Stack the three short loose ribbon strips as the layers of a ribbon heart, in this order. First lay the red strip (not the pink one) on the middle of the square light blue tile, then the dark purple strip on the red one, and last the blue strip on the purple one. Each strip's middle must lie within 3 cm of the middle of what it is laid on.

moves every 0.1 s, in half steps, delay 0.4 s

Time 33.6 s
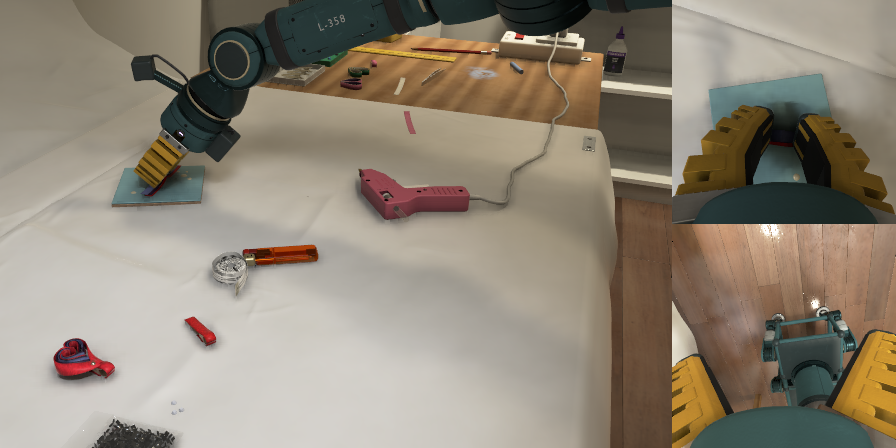C528 R686548465500600500594500467087e718447406 L443591461437577512519500598020e548525425

hold
hold
hold
hold
hold
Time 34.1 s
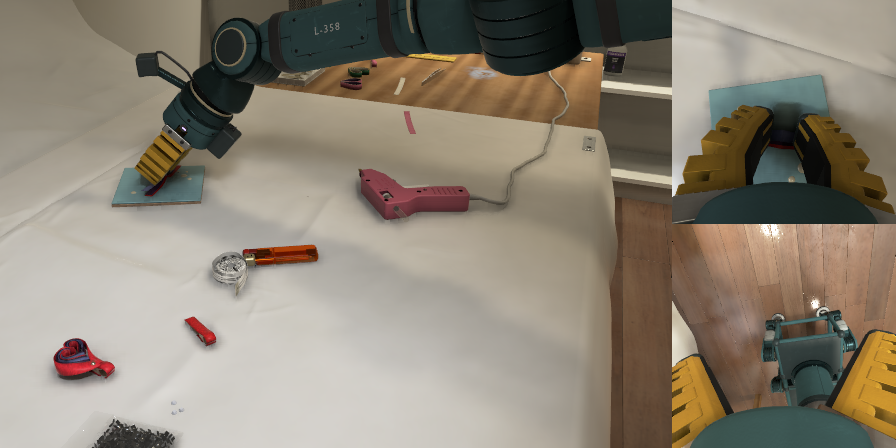C528 R686548465500600500594500467087e718447406 L443591462436576504516508598020e544533418

L500500500
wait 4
L502502500498498500500e499504494
L502504498e499506494
Le503504496
L500500500
hold
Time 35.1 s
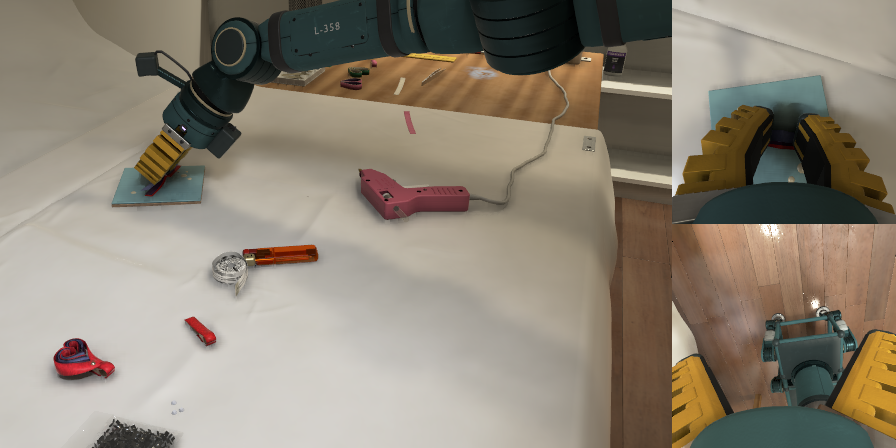C528 R686548465500600500594500467087e718447406 L443591462436576504516508598020e544533417

hold
hold
Le496504487
hold
hold
hold
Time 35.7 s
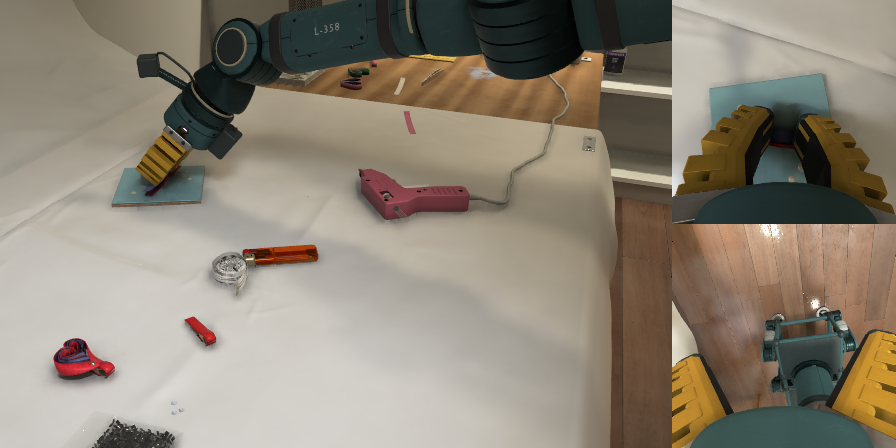C528 R686548465500600500594500467087e718447406 L443592462436576503515508599020e544533417

hold
Le506496511
Le511492522
hold
hold
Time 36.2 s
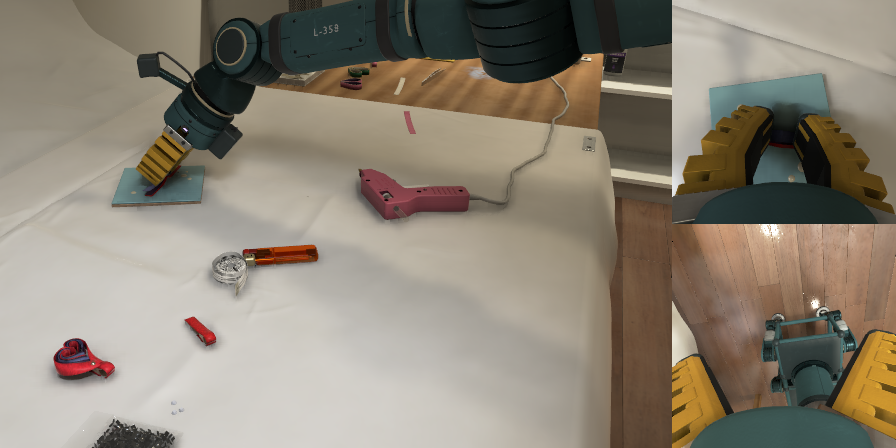C528 R686548465500600500594500467087e718448406 L443592462436576503515508599020e543534416

hold
L500502500
hold
hold
L499502494500500500511e511488522
L498502490
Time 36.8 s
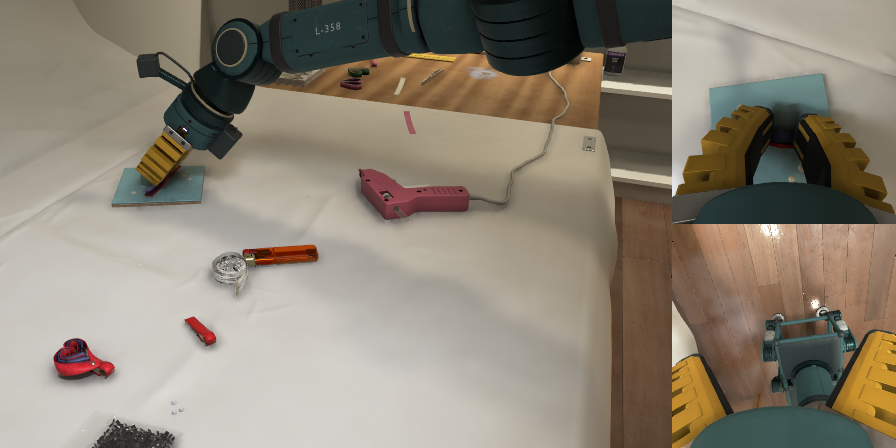C528 R686548465500600500594500467087e718448406 L443592462436576503515508599020e545533418

L501500492
hold
hold
hold
hold
hold
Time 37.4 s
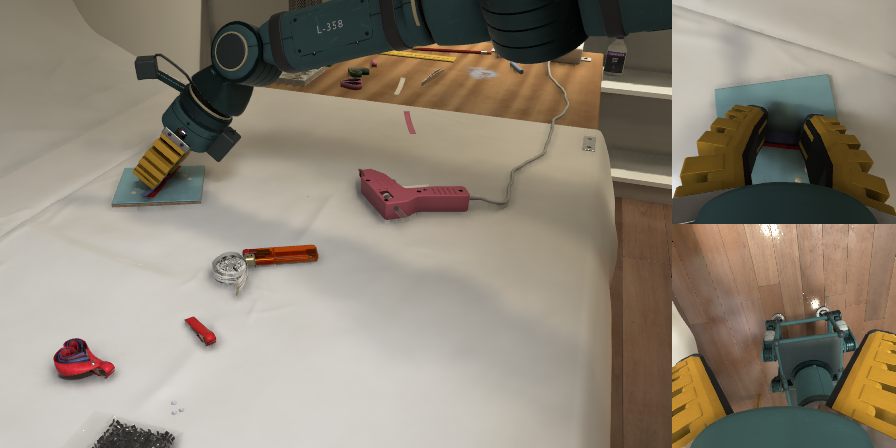C528 R686548465500600500594500467087e718448406 L443592460436577504515508599032e547530423

L500498500
L502492500
L502484500
L502480500
L500488500
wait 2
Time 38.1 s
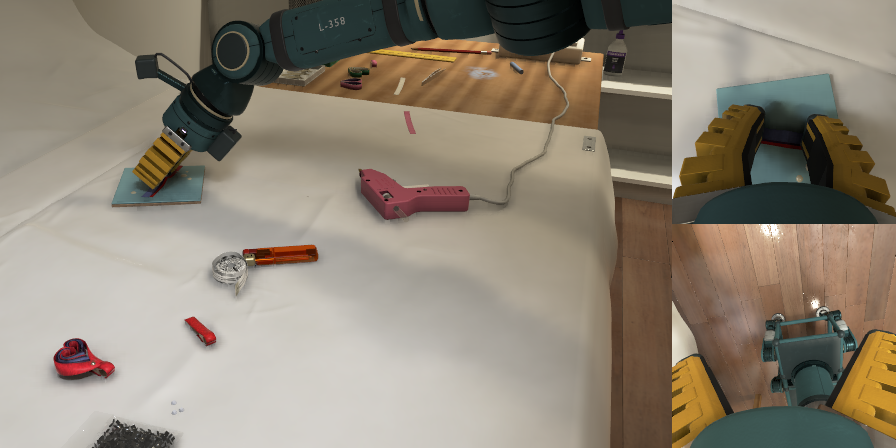C528 R686548465500600500594500467087e718447406 L443591460436576504515508599032e548527426

hold
L501502494500500500513
L500506488502502500500
L496510489512510498500
L493512493521516495500
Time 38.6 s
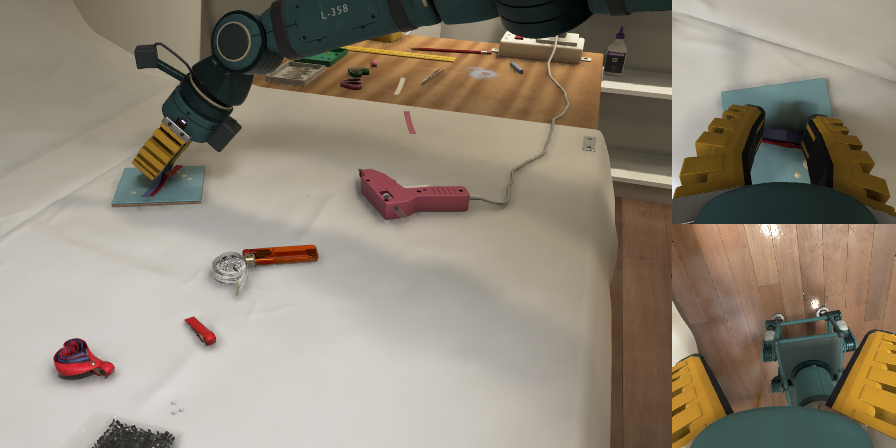C528 R686548465500600500594500467087e718448406 L443589460436576503515508599032e549526427

L492508497515512496500
L498506500
L500506500502502500500
L500502500
hold
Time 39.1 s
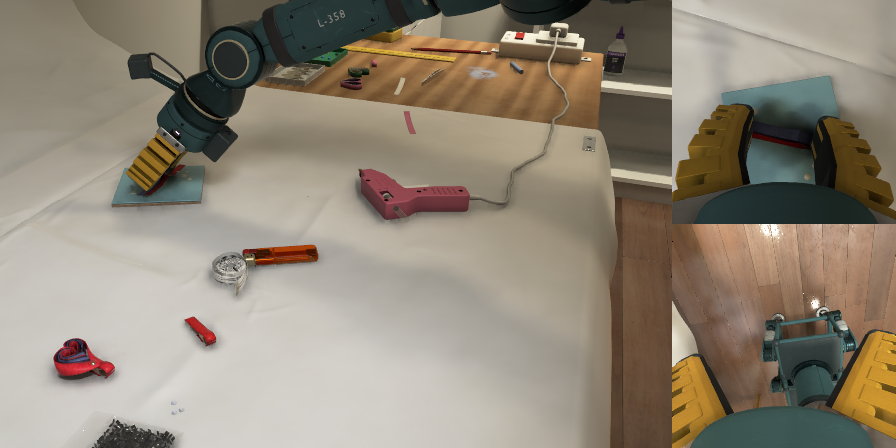C528 R686548465500600500594500467087e718447406 L442591458438577516523498597047e546522425

hold
hold
hold
L502500502497500493492
L505502505496500489500
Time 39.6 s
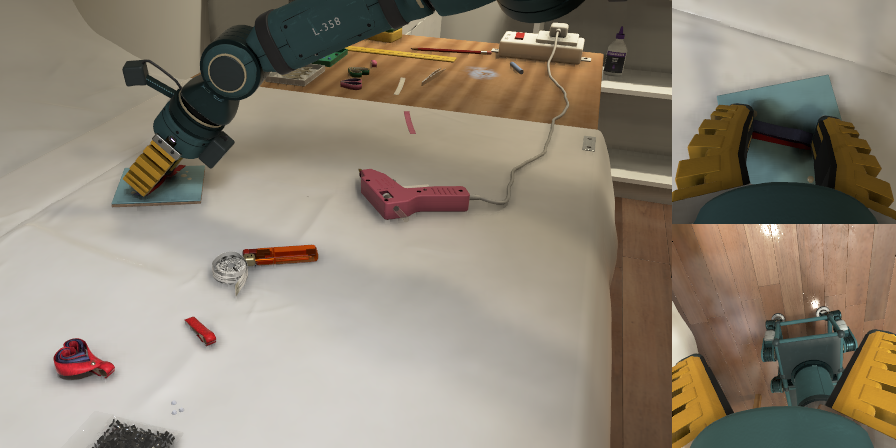C528 R686548465500600500594500467087e718447406 L442592458438577518524497597047e546522424

L503504505497500491500
L502502502
L500502498
L500502500
hold
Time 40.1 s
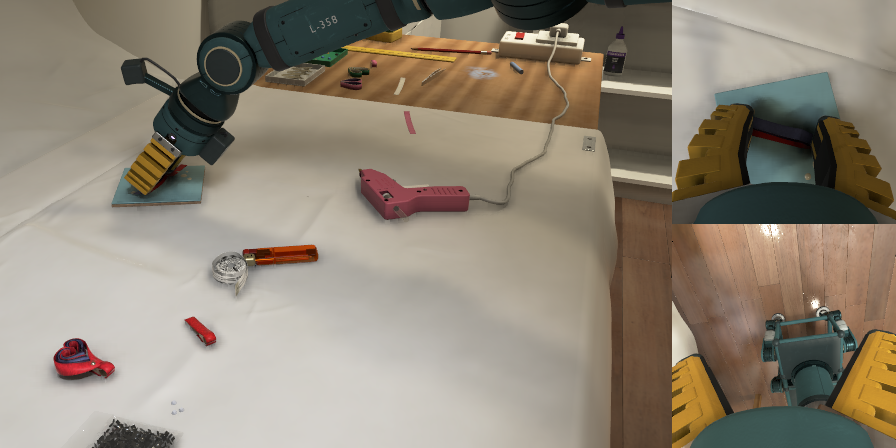C528 R686548465500600500594500467087e718448406 L443592459442580516524498597047e545525422

hold
hold
L500498500
L500496502500502500500
L495496503500510500500
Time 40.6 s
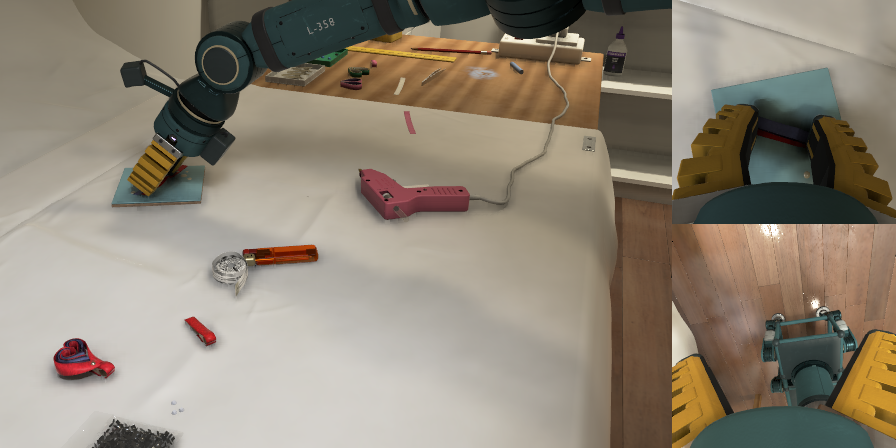C528 R686548465500600500594500467087e718447406 L443592459443580516524497597041e545525422

L493498503500518500500
L496500501500514500500
L498502500
L500502502
L500504500
hold
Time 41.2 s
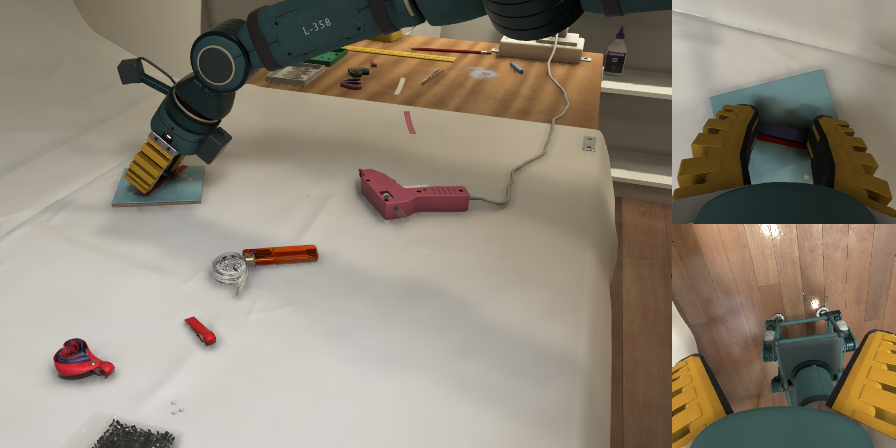C528 R686548465500600500594500467087e718448406 L442592459444580521532498595041e543525419

hold
hold
L500502500
hold
L500502500
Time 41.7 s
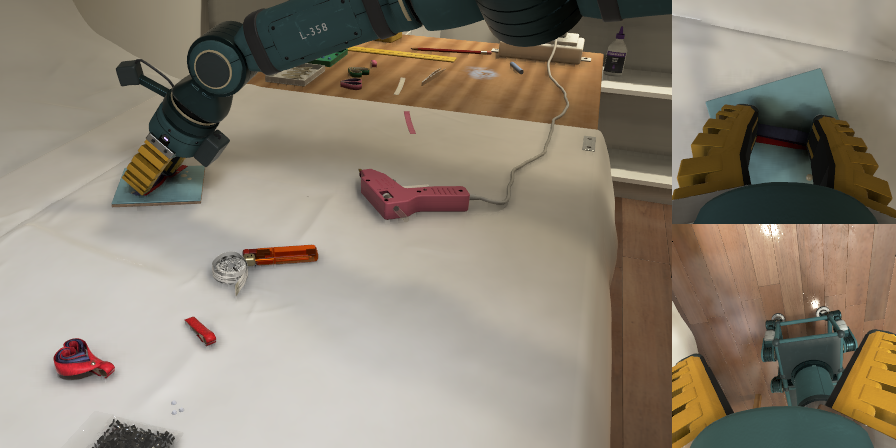C528 R686548465500600500594500467087e718447406 L442592459444580521533498594041e543526419

hold
hold
L502502502500500500504
L501502506
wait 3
L500502500
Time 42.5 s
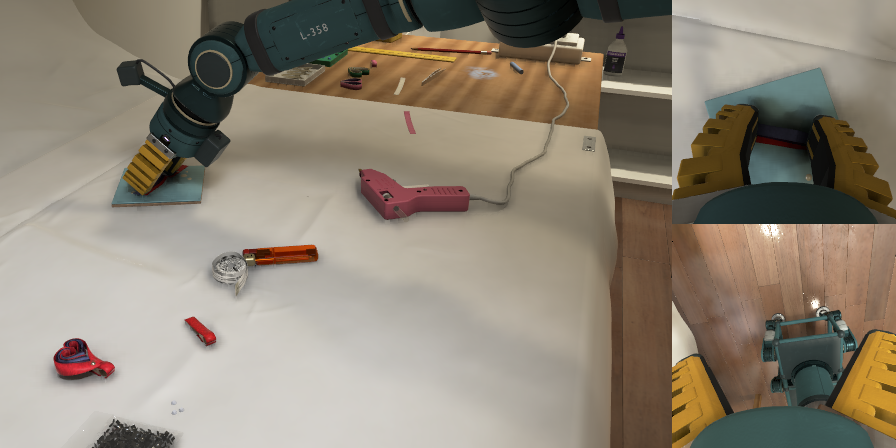C528 R686548465500600500594500467087e718447406 L442592460444580521533498594041e543527418

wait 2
L500502502500500498505
L501504504
L499504504
hold
L500504500
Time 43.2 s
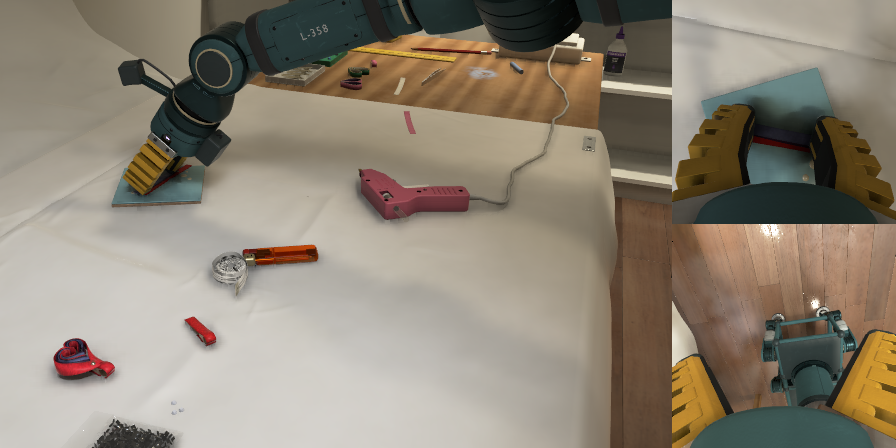C528 R686548465500600500594500467087e718447406 L442593460444580521533498594045e543528418

hold
L500502500
hold
hold
L500494500
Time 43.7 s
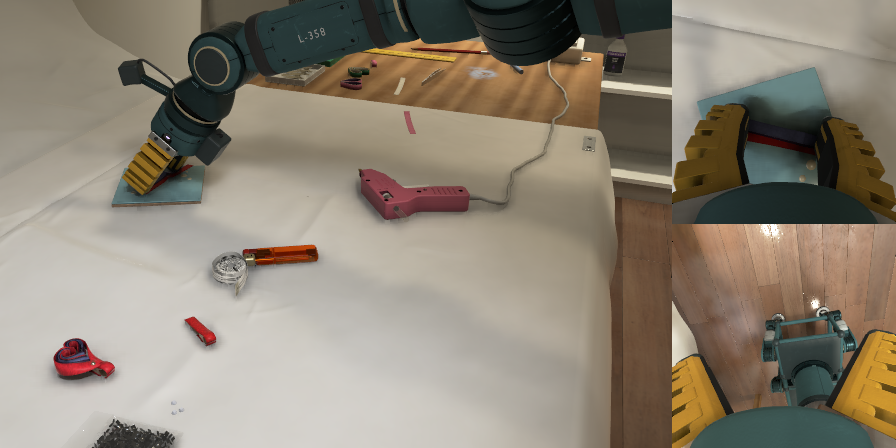C528 R686548465500600500594500467087e718447406 L442593461445581521533498594052e542529416

L500490500
L500490502
hold
hold
hold
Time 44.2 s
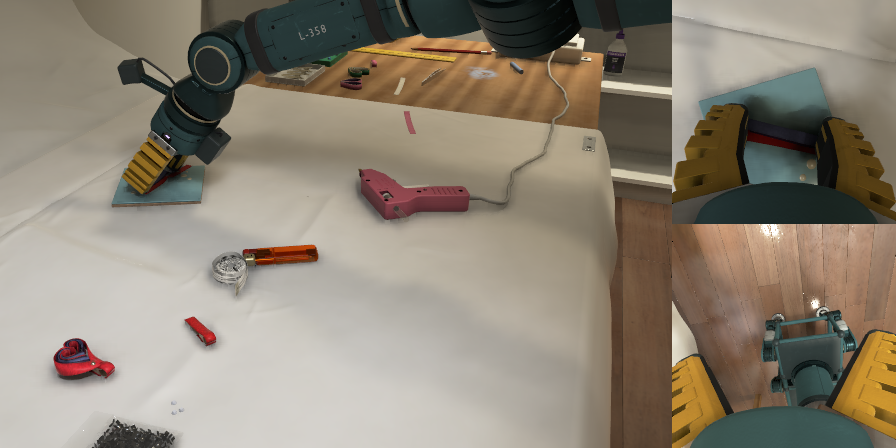C528 R686548465500600500594500467087e718447406 L442592461445581521533498594053e543527418

L498498498502516502492
L499498496503528505500
L499498496502520502500
L500502500500508500500
L502506502
L500508500
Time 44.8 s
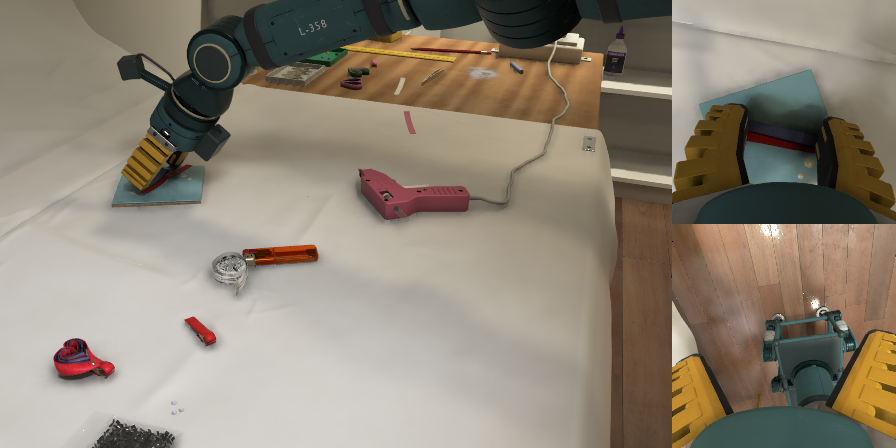C528 R686548465500600500594500467087e718447406 L442591460446580526540497591053e542523418

hold
hold
hold
L502500498500496500500
L507500497500494502500
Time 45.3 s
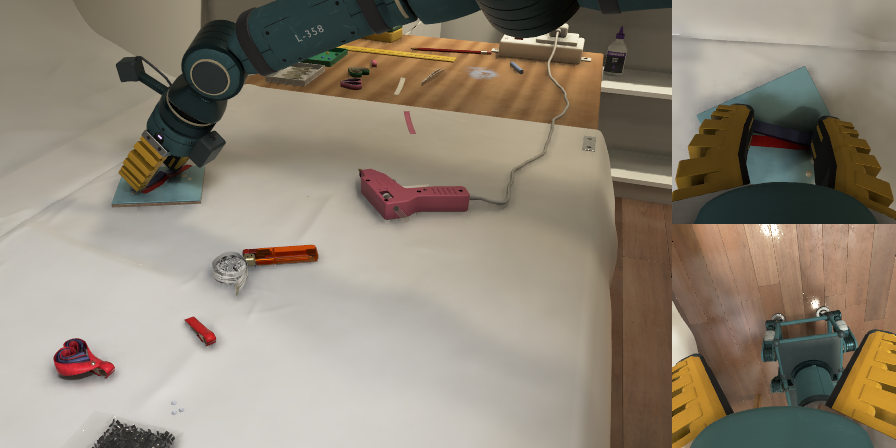C528 R686548465500600500594500467087e718448406 L442592460447579530546497589047e542525417

L509500497500494502500
L507498497502494502500
L505500495502492502500
L507500497500492500500
hold
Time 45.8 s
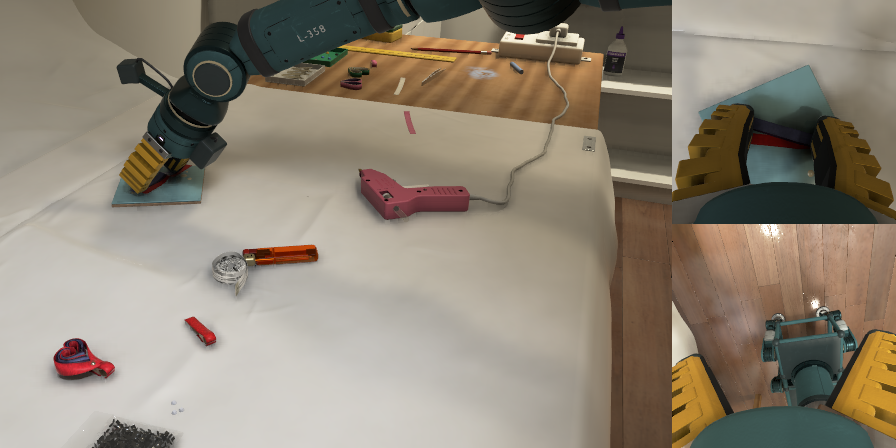C528 R686548465500600500594500467087e718447406 L443592460445579528543497590047e543521420

L502500498
hold
hold
L500494502489502506500
L499490504478504513500
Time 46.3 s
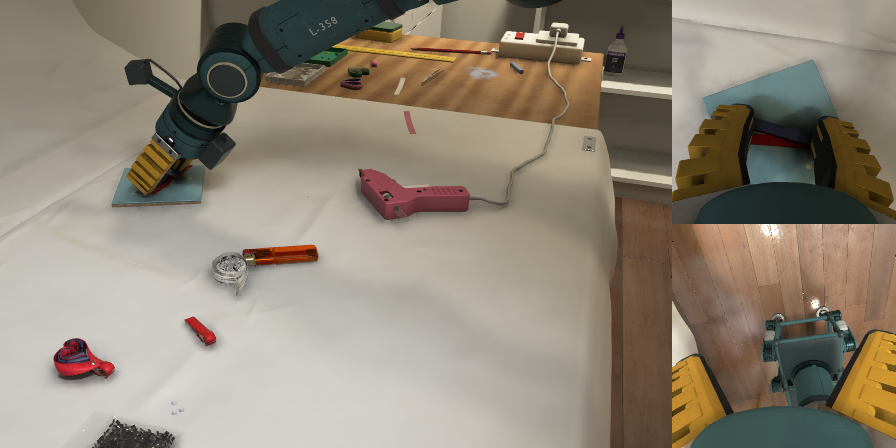C528 R686548465500600500594500467087e718448406 L444592459444578526539497592047e544518422

L501488506476504515500
L501488506476504513500
L501488506476504515500
L503490507476504515500
L503490507474504514500
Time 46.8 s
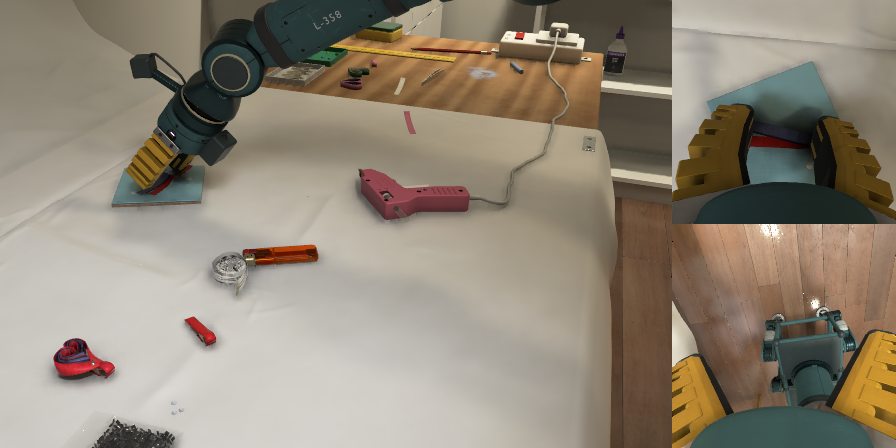C528 R686548465500600500594500467087e718447406 L444590460439577519541509591047e547518426

L503490509474504514500
L503494509476504515500
L503494509478504515500
L503496505486504510500
hold
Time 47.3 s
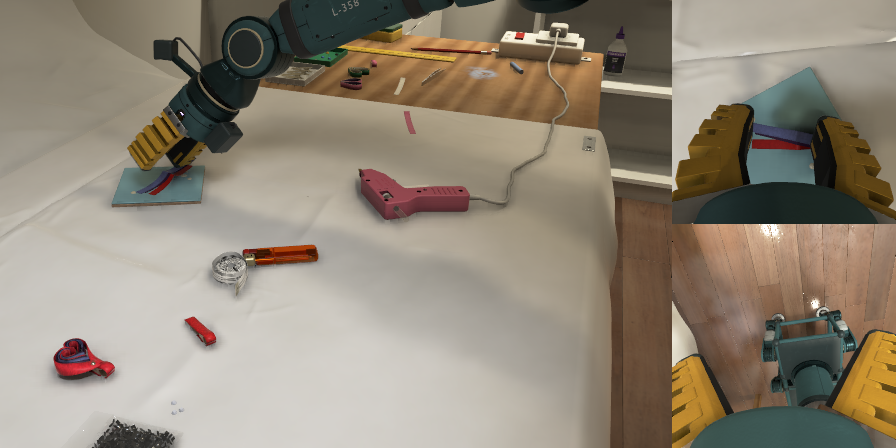C528 R686548465500600500594500467087e718447406 L444587461430571504541536584047e553523433

hold
hold
L500492500
L500482500
L500472500e508486511
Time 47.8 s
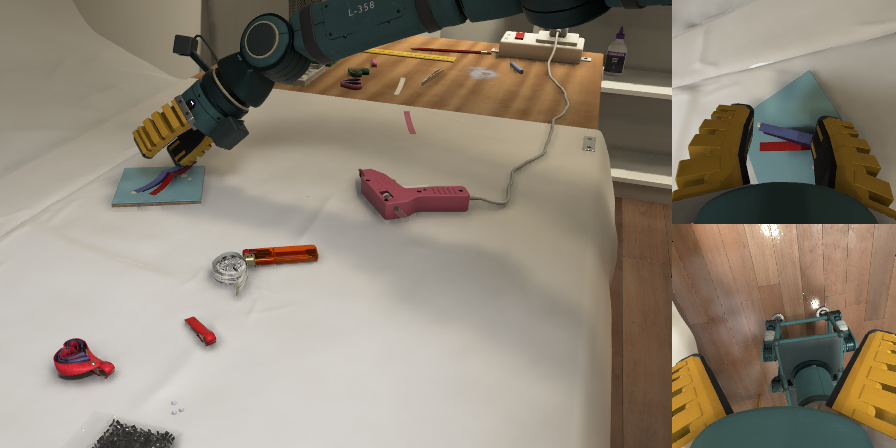C528 R686548465500600500594500467087e718447406 L445586462424565497540550577047e556526435

L500468500e510480512
L500476500
hold
hold
hold
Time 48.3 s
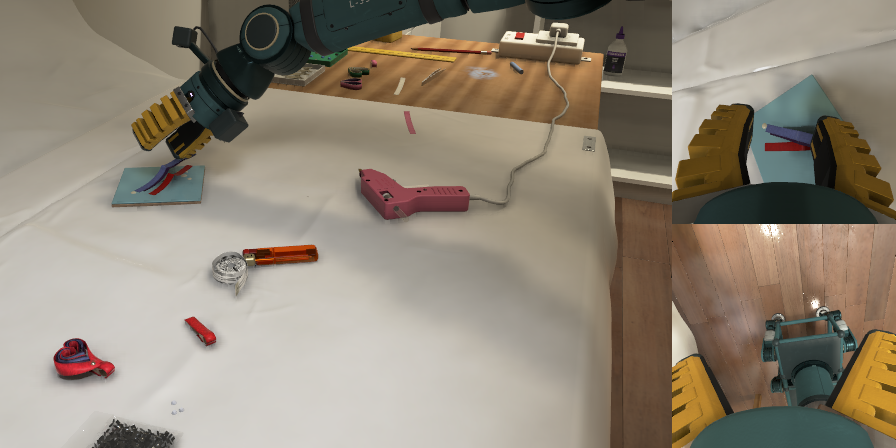C528 R686548465500600500594500467087e718447406 L445582462424565497540550577047e558522437

L497496493500498500500
L494490485500494500500
L493490479500488500500
L495492479500484500500
L498496484498478500500
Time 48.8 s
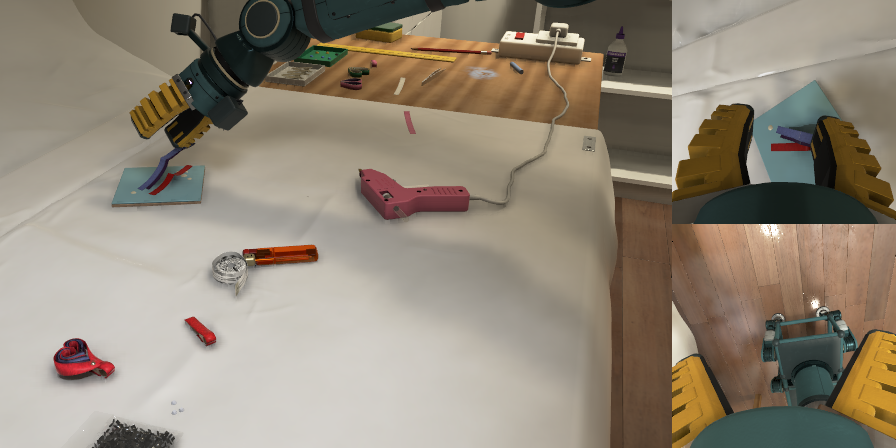C528 R686548465500600500594500467087e718447406 L445579462425566497540549577047e558521438

L501498490500472500500
L505502497500470500500
L504502499500474500500
L505502497500484500500
hold
